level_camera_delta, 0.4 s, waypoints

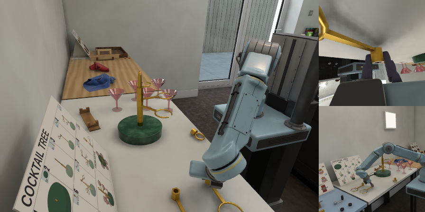R 188 490 499, 11 84 53, -98 0 21, 24. Camera 524, 1 43 90, 100 -3 0

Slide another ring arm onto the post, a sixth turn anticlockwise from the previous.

R465408546499551500476
